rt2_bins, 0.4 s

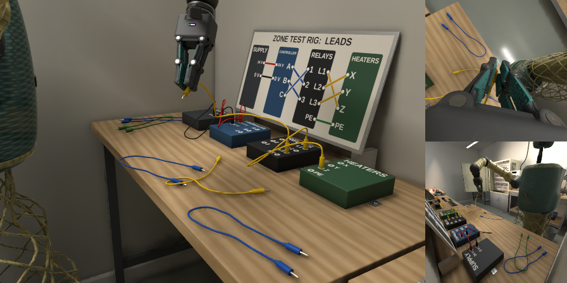R 499 -383 1116, -35 -32 -88, -69 72 1, 11. Base. Camera 194 -1133 1230, 42 86 -30, 90 -44 0

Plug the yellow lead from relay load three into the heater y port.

0 165 88 118 156 101 203 254 128 128 128
